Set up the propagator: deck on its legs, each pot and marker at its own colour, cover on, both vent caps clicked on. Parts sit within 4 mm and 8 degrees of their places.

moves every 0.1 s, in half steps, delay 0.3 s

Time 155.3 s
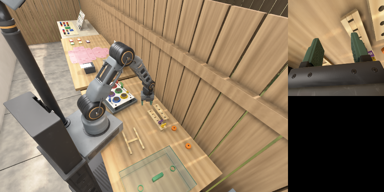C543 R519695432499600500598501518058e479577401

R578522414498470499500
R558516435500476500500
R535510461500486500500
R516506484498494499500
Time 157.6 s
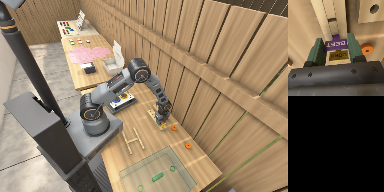C543 R543710407500600500588500548044e497590391

R493454503
R472446516500510500500
R446450531500518500500
R418460546500526500500
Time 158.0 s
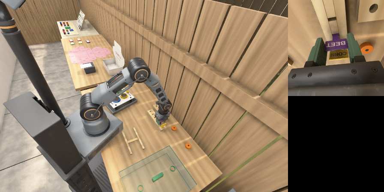C543 R542706407500600500588500547044e494586390

R400470557500532500500
R394478560502536501500
R393484562502536501500
R393488561502536501500
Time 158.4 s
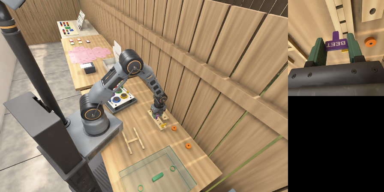C543 R528696414501600500594499533044e482576394

R390488562501536503500
R390488562499536502500
R390488562500538500500
R391488560502538501500
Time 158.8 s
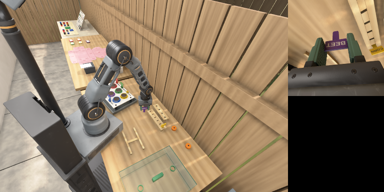C543 R504693427501600500600499506044e468570399

R390488562502536501500
R392486563501536503500
R392486563501536503500
R392488563502536501500
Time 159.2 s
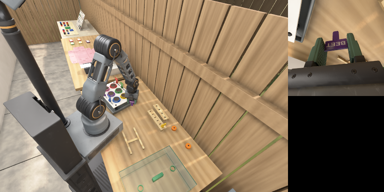C543 R480690440501600500598499478044e455567403

R392488563502536501500
R389490564501538503500
R391492565501538503500
R393500562502536501500
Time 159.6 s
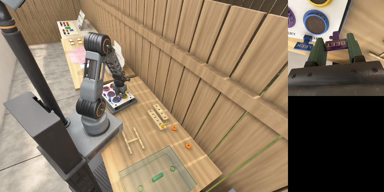C543 R456687453501600500588499452044e444567407

R400510557502532501500
R428522543501524503500
R457530528499514502500
R481522512500506500500
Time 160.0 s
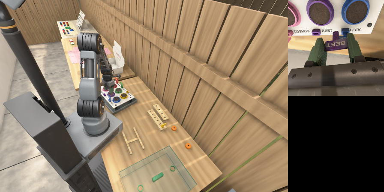C543 R432686465501600500572500430044e434571414

hold
R500500500
hold
hold
